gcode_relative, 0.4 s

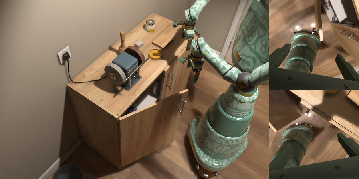R 309 -327 563, 0 0 -100, 0 -100 0, 110. L 343 -58 572, 0 0 -100, 0 -100 0, 110. Camera 833 913 1715, -10 -61 -78, -99 14 2

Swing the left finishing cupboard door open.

T1 G91 G1 X-0.2 Y0.0 Z-37.9
T2 G91 G1 X0.0 Y-0.2 Z-37.4
